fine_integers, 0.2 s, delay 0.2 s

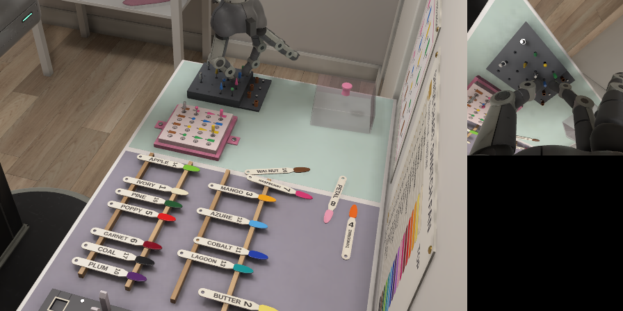R 560 251 55, 5 5 -100, 72 69 7, 11, tips 0 -18 176, 30 123 159, 0 16 179, -30 123 159. Base. Camera 799 -741 739, -18 71 -68, 96 26 3
55972,25111,5508,12216,28601,1070,1138,0,-1830,17636,3034,12291,15865,0,1639,17856,-3034,12286,15870,0,0,0

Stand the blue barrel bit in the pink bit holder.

55993,25094,5355,12209,28590,1124,488,0,-1230,17636,3034,12501,15686,0,1039,17856,-3034,12459,15693,1,0,1
